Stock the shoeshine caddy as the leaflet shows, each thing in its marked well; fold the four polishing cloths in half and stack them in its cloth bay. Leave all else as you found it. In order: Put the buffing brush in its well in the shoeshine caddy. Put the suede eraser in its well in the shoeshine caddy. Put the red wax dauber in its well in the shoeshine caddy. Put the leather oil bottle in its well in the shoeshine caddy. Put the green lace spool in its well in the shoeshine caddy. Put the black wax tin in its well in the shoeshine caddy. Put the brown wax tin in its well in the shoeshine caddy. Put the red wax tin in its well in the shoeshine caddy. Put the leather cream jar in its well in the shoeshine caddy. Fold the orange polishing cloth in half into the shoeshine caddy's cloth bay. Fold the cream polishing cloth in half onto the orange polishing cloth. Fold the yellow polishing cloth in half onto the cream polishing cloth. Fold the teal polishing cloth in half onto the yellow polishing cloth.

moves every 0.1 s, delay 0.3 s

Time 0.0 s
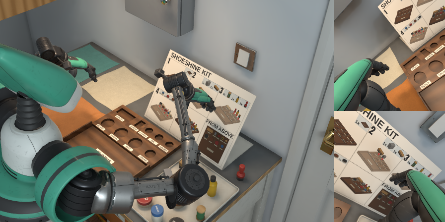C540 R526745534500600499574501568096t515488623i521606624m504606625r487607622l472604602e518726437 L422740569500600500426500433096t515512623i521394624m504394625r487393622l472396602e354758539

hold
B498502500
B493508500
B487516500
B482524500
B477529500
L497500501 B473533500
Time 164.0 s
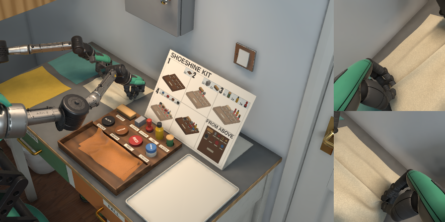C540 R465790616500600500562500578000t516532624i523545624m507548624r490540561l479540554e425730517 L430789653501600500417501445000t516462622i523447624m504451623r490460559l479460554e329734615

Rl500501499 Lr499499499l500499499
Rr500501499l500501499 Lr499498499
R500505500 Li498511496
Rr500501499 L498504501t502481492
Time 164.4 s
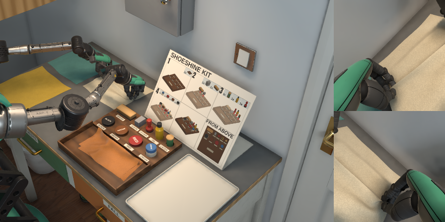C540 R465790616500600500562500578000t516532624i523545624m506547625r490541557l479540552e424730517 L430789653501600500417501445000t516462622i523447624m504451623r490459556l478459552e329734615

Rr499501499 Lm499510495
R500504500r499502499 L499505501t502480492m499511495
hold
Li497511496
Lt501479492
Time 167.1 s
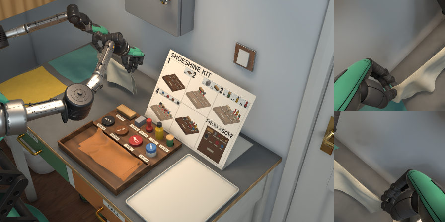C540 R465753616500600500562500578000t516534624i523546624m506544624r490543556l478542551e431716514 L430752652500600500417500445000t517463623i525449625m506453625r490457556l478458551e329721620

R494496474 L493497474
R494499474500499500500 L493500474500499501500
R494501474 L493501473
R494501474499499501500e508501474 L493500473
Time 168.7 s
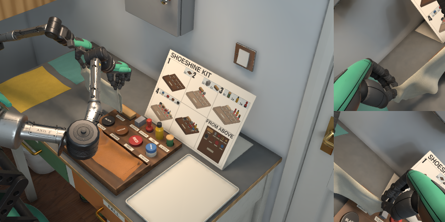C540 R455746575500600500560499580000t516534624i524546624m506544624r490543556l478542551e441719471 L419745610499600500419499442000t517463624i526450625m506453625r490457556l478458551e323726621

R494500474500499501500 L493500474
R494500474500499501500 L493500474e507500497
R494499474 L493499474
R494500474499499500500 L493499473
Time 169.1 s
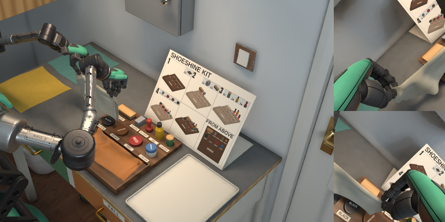C540 R452746563501600500559500581000t516534624i524546624m506544624r490543556l478542551e440718460 L416745598500600500419500441000t517463624i526450625m506453625r490457556l478458551e325727620

R494499474 L493500473500499501500
R494500474500499500500 L493500474
R494500474 L493499474
R494500475 L493499475500499500500e510497495
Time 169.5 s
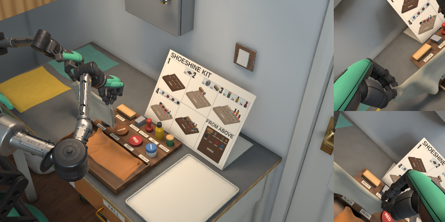C540 R450746552500600500558500581000t516534624i524546624m506544624r490543556l478542551e437715448 L413745587500600500419500441000t517463624i526450625m506453625r490457556l478458551e328728618

R494500477500499501500 L493500477e509490498
R496499480 L494500480e508488499
R497500484 L496499484e507491499
R497500489 L497499489e506492499
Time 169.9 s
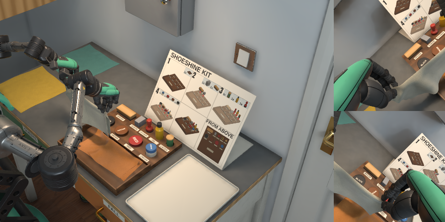C540 R447747541501600500558499582000t516534624i524546624m506544624r490543556l478542551e431710436 L410745576499600500420500439000t517463624i526450625m506453625r490457556l478458551e333728615

R499500493 L498500493e503492501
R499500496 L499500496e502494501
Le501497501
hold
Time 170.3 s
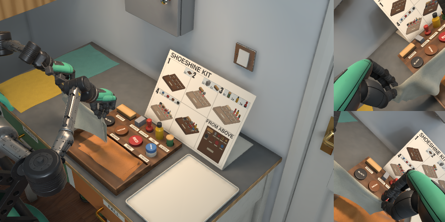C540 R445747534500600501557500582000t516534624i524546624m506544624r490543556l478542551e426705428 L409745568499600500421500439000t517463624i526450625m506453625r490457556l478458551e336724615

R501499500
hold
hold
hold
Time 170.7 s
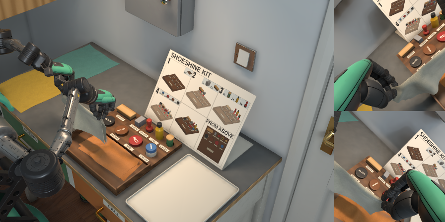C540 R445747533500600500557500582000t516534624i524546624m506544624r490543556l478542551e425704427 L408745567499600500421499439000t517463624i526450625m506453625r490457556l478458551e336722615

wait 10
B496495500
B490488500
B484480500
B479474500
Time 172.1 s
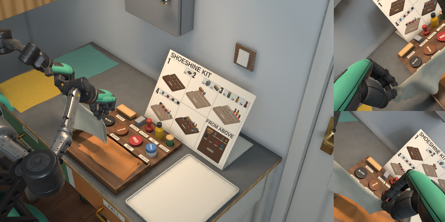C540 R445747533500600500557500582000t516534624i524546624m506544624r490543556l478542551e425704427 L408745567499600500421499439000t517463624i526450625m506453625r490457556l478458551e336722615

B475469500
B473467500
B472466501
B473467501
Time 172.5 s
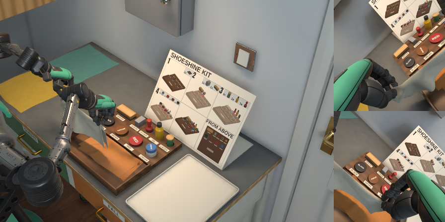C540 R446747521500600500557500582000t516534624i524546624m506544624r490543556l478542551e426704413 L409745555499600500421499439000t517463624i526450625m506453625r490457556l478458551e337722601

B475469500
B479474500
B484480500
B489487500
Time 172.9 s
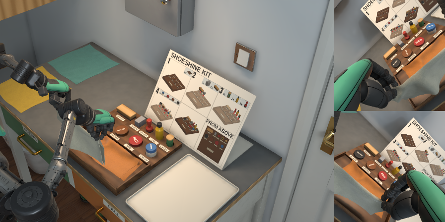C540 R447747504500600500557500582000t516534624i524546624m506544624r490543556l478542551e427704399 L410745539499600500421499439000t517463624i526450625m506453625r490457556l478458551e338722586

hold
hold
hold
hold
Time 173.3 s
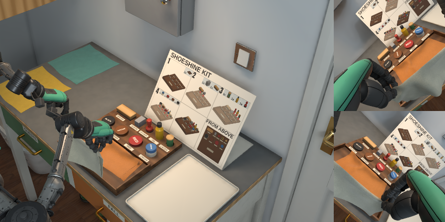C540 R448747492500600501557500582000t516534624i524546624m506544624r490543556l478542551e428704387 L411745526499600500421500439000t517463624i526450625m506453625r490457556l478458551e339722575

hold
R500499498
hold
hold
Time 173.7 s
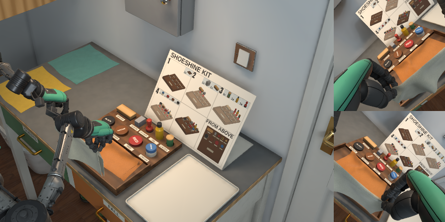C540 R447747493500600500557500582000t516534624i524546624m506544624r490543556l478542551e428704387 L410745527499600500421499439000t517463624i526450625m506453625r490457556l478458551e338722575

hold
hold
hold
hold
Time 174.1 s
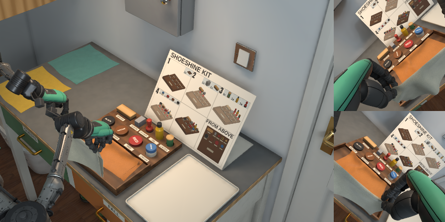C540 R447747493500600500557500582000t516534624i524546624m506544624r490543556l478542551e428704387 L410745527499600500421499439000t517463624i526450625m506453625r490457556l478458551e338722575

hold
hold
hold
hold
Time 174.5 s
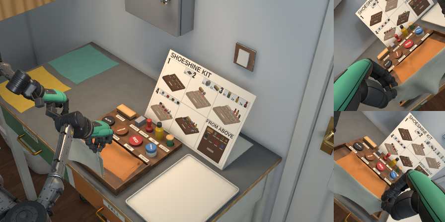C540 R447747493500600500557500582000t516534624i524546624m506544624r490543556l478542551e428704387 L410745527499600500421499439000t517463624i526450625m506453625r490457556l478458551e338722575

R499501499 L499501499
R499502499 L499502499e499494502
R498504497 L498504497e499491503
R497506496 L498506496e499494503
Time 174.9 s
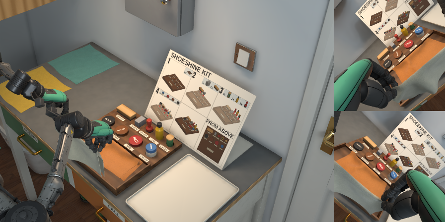C540 R447747493500600500557500582000t516534624i524546624m506544624r490543556l478542551e428704387 L410745527499600500421499439000t517463624i526450625m506453625r490457556l478458551e338722575

R497510495 L497509495e499500501
R497512495 L497511495500500499500
R498513497 L497513496
R499513499 L499514498
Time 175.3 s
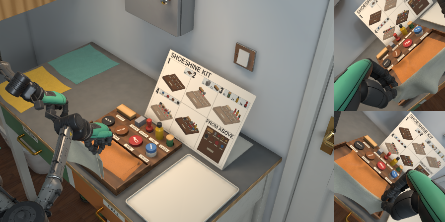C540 R447748492500600500557500582000t516534624i524546624m506544624r490543556l478542551e427703386 L410747526499600500421499439000t517463624i526450625m506453625r490457556l478458551e338720575

R502513502 L502513502
R505512505 L504512505
R508509507 L507509508
R508507509 L508508509
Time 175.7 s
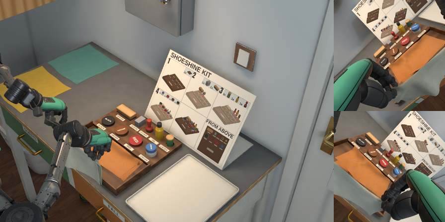C540 R446754490500600500557500582000t516534624i524546624m506544624r490543556l478542551e425703385 L409753524500600500421500439000t517463624i526450625m506453625r490457556l478458551e337722575

R509506509 L508506510
R509505509 L509505510
R509505510 L509505510
R509505510 L509505509
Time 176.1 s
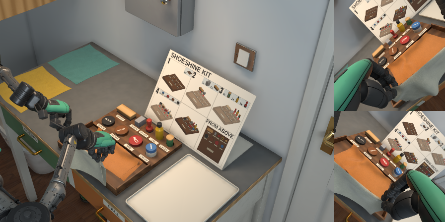C540 R449758493500600500557500582000t516534624i524546624m506544624r490543556l478542551e428706388 L412757527500600500421500439000t517463624i526450625m506453625r490457556l478458551e336724576

R509505510 L509505509
R509505509 L509506509
R509506509 L508507510
R509507509 L508506510e499498502
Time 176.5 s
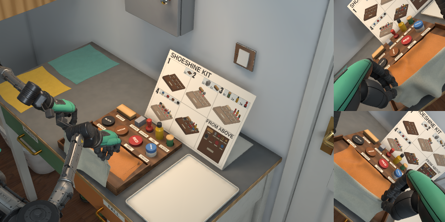C540 R453761498500600500557500582000t516534624i524546624m506544624r490543556l478542551e432711393 L416760532500600500421500439000t517463624i526450625m506453625r490457556l478458551e335725576

R508507509 L508507509
R508507508 L508507509
R508508508 L508508508e499507498
R508508508 L508508508e499508497
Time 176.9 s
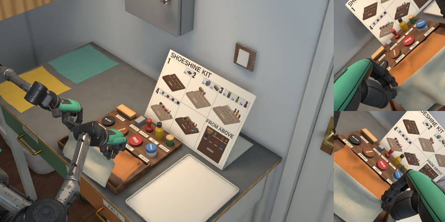C540 R457764502499600500557500582000t516534624i524546624m506544624r490543556l478542551e434715397 L420763536500600500421500439000t517463624i526450625m506453625r490457556l478458551e335725576

R508508508 L508508508
R508508508 L508508509
R508509508 L507509508
R508509508 L507509508
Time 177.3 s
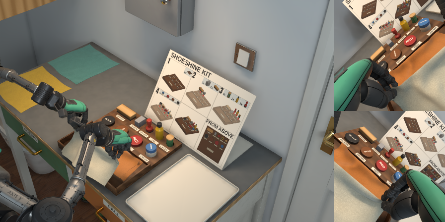C540 R460767505500600500557500582000t516534624i524546624m506544624r490543556l478542551e435717400 L423766539500600500421500439000t517463624i526450625m506453625r490457556l478458551e335727575

R508509508 L508509508
R507509508 L508509508
R507509508 L507509508
R507509508 L506509508
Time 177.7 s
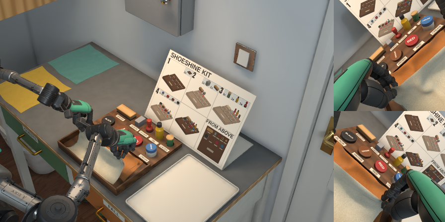C540 R464771509500600500557500582000t516534624i524546624m506544624r490543556l478542551e437720404 L427770543500600500421500439000t517463624i526450625m506453625r490457556l478458551e335728575

R507509507 L507509508
R507509507 L507510508
R507510507 L507510508
R507510507 L506510507
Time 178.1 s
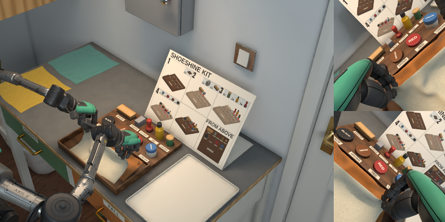C540 R467775512499600500557500582000t516534624i524546624m506544624r490543556l478542551e438723408 L430774546500600500421500439000t517463624i526450625m506453625r490457556l478458551e336729574

R507510507 L506510507
R506510506 L506510507
R505509505 L505509506
R504507504 L504507504
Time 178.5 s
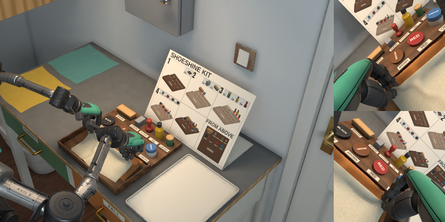C540 R470780516499600500557500582000t516534624i524546624m506544624r490543556l478542551e438726412 L433779550500600500421500439000t517463624i526450625m506453625r490457556l478458551e336731573

R503504503 L502504502
R502502502 L501502502
R501501500 L500501501
hold
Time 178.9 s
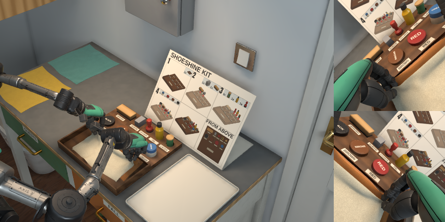C540 R472784518500600500557500582000t516534624i524546624m506544624r490543556l478542551e438728415 L436783552500600500421500439000t517463624i526450625m506453625r490457556l478458551e337732572

hold
hold
R500500500
hold
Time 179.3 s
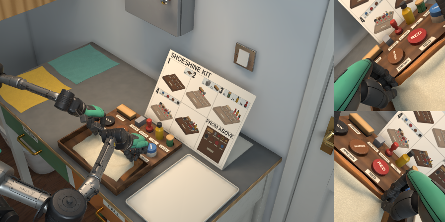C540 R473785518500600500557500582000t516534624i524546624m506544624r490543556l478542551e438728416 L436783552500600500421500439000t517463624i526450625m506453625r490457556l478458551e337732571

L500500499
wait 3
Rt501523491i497491496m499494496r500500501 Lt501479492i495509497m499509494r500500501l500500501
Rt500511496i500503500m501505499r500499502l501498502 Lt500491497i498500499m500497498r500501504
Rt499498499i500515501m500515501r500498505l501498506 Lt499505500i500488501m501486500r500502509l501501504
Rt498492500i500518501m500519501r500498508l500499505 Lt499511501i501485500m502480501r500501506l501502505
Rt497488502i500517501m499521502l500499503 Lt498514502i500485500m501481501
